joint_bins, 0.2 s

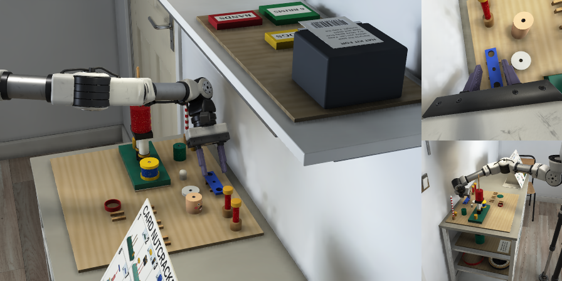R joints 28 90 -112 61 -112 93 126, 884 -140 60, -1 -63 -78, -100 1 0, 44. Torso joints 678. Base. Camera 351 -1685 1044, 28 83 -48, 95 -32 -1

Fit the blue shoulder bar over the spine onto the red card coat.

126 124 126 124 126 125 129 103 128 128 128 128
